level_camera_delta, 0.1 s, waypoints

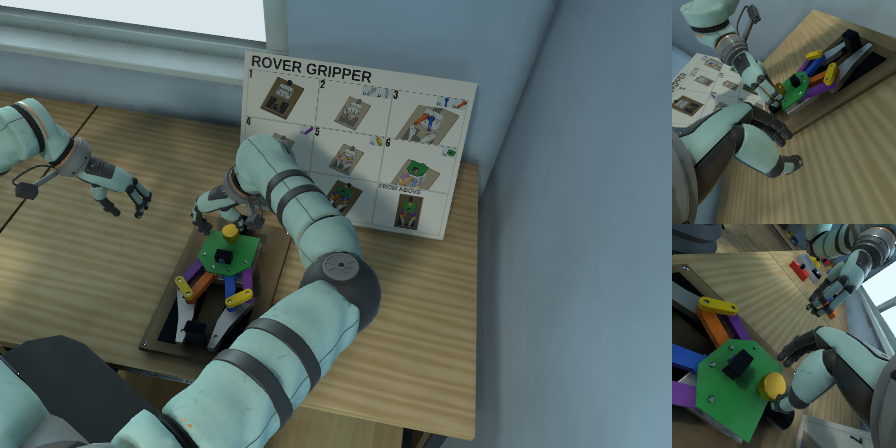R -182 712 550, 1 100 -1, -98 1 19, 42, tips -3 9 103, 18 63 105, 4 63 105. L -340 680 564, 0 100 -1, -100 0 -7, 24, tips 12 -21 104, 18 -58 105, 3 -57 105. Base. Camera 785, 3 78 63, 100 -4 0

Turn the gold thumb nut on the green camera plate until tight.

R514499479500500501492t515508502i500500500m500500500 L501499498500500500499t500500500i500500500m500501500 B500500500
